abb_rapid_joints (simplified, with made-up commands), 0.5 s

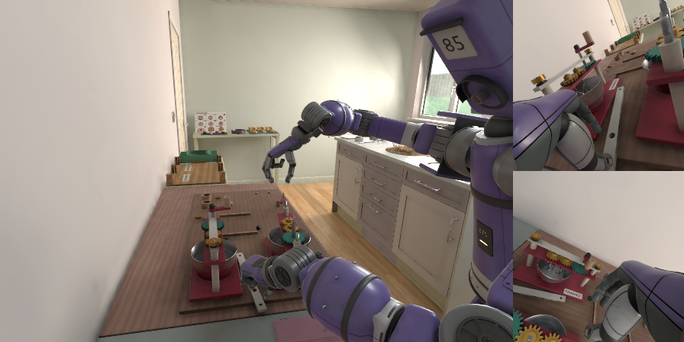R joints 118 60 -89 112 68 -75 55, 525 -224 274, 0 0 -100, 100 0 0, 34, tips 15 22 124, 24 71 125, 6 72 126, -10 40 66. L joints 69 33 -63 85 65 -38 3, 570 23 55, 8 -28 -96, -74 63 -25, 21, tips 15 -22 124, 15 -71 126, 7 -44 74, -10 -40 66. Torso joints 487. Base. Camera 519 630 542, 9 -96 -28, -100 -9 0
T_ROB_R: MoveAbsJ [118.2,59.6,-88.5,111.6,68.2,-75.0,54.9], v10, fine, tool0;
T_ROB_R: g_MoveTo 34.1;
T_ROB_R: Set_thumb [15.0,22.2,124.3];
T_ROB_R: Set_index [24.0,71.0,125.0];
T_ROB_R: Set_middle [6.3,71.6,125.5];
T_ROB_R: Set_ring [-10.0,40.4,65.7];
T_ROB_L: MoveAbsJ [69.1,32.8,-63.4,85.0,64.7,-37.9,2.8], v10, fine, tool0;
T_ROB_L: g_MoveTo 21.0;
T_ROB_L: Set_thumb [15.1,-21.7,124.4];
T_ROB_L: Set_index [15.4,-71.4,125.8];
T_ROB_L: Set_middle [6.6,-43.9,74.2];
T_ROB_L: Set_ring [-10.0,-40.1,66.0];
Set_torso [486.7];
Set_base [0.0,0.0,0.0];

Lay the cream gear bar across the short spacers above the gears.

T_ROB_R: MoveAbsJ [118.0,59.6,-88.6,111.6,68.2,-74.9,54.9], v10, fine, tool0;
T_ROB_R: Set_index [24.0,71.1,125.0];
T_ROB_R: Set_middle [6.2,71.1,125.5];
T_ROB_R: Set_ring [-9.9,40.3,65.4];
T_ROB_L: MoveAbsJ [66.7,32.8,-61.4,89.1,50.8,-41.0,22.6], v40, fine, tool0;
T_ROB_L: Set_thumb [14.7,-21.2,124.2];
T_ROB_L: Set_index [15.3,-71.7,125.8];
T_ROB_L: Set_ring [-10.2,-40.2,66.5];
Set_base [0.0,-0.1,0.0];
